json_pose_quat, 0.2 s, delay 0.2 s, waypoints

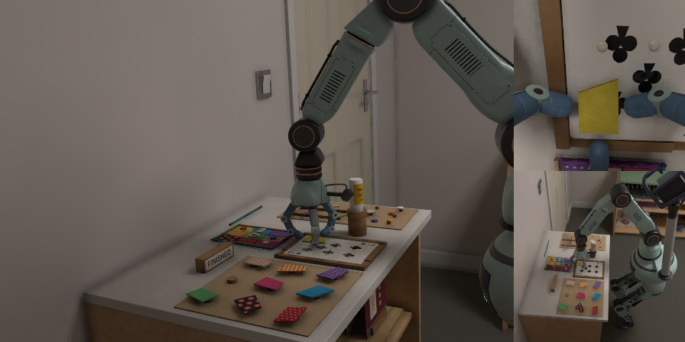R 412 36 808, 0 0 -100, 58 81 0, 48, tips 0 -33 133, 28 16 133, -27 15 132. Base. Camera 51 1199 1253, 38 -90 -22, -93 -37 -7
{"arm": {"position": [0.412, 0.036, 0.808], "rotation": [0.000, 0.307, 0.952, -0.002], "gripper": 0.048, "thumb": [0.000, -0.033, 0.133], "index": [0.028, 0.016, 0.133], "middle": [-0.027, 0.015, 0.132]}, "base": [0.000, 0.000, 0.000]}

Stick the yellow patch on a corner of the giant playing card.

{"arm": {"position": [0.411, 0.052, 0.846], "rotation": [0.000, 0.307, 0.952, -0.001], "thumb": [0.000, -0.032, 0.133], "index": [0.027, 0.016, 0.133], "middle": [-0.028, 0.016, 0.133]}, "base": [-0.001, 0.000, 0.000]}
